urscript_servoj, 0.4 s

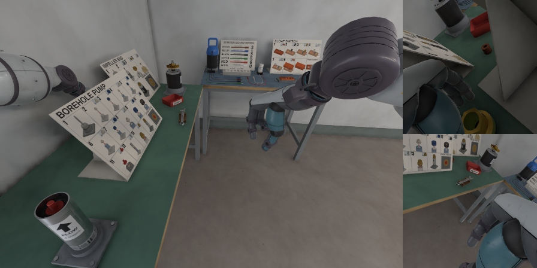R joints 129 59 -82 132 -107 73 -129, 617 -125 211, -1 1 -100, 90 43 0, 16, tips 21 33 153, 23 84 155, 9 54 93. L joints -41 132 48 54 137 -39 -34, 950 531 55, -1 0 -100, -94 35 1, 78, tips 21 -8 153, 34 -107 155, 9 -107 155. Torso joints 329. Base. Camera 252 6 493, 80 6 -60, 7 -100 0
servoj([2.2589, 1.0309, -1.4251, 2.2964, -1.8601, 1.2762, -2.2566]) # right
rq_move(222) # right
set_thumb([0.021, 0.033, 0.153]) # right
set_index([0.023, 0.084, 0.155]) # right
set_middle([0.009, 0.054, 0.093]) # right
servoj([-0.7209, 2.3067, 0.8422, 0.9502, 2.3968, -0.6856, -0.5907]) # left
rq_move(87) # left
set_thumb([0.021, -0.008, 0.153]) # left
set_index([0.034, -0.107, 0.155]) # left
set_middle([0.009, -0.107, 0.155]) # left
set_torso([0.329])
set_base([0.000, 0.000, 0.0000])

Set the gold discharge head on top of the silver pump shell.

rq_move(223) # right
set_index([0.023, 0.083, 0.155]) # right
servoj([-0.7718, 2.3087, 0.8615, 0.9377, 2.4049, -0.6563, -0.6138]) # left
rq_move(131) # left
set_thumb([0.021, -0.021, 0.153]) # left
set_index([0.034, -0.097, 0.155]) # left
set_middle([0.009, -0.094, 0.155]) # left
set_base([0.000, 0.000, 0.0001])
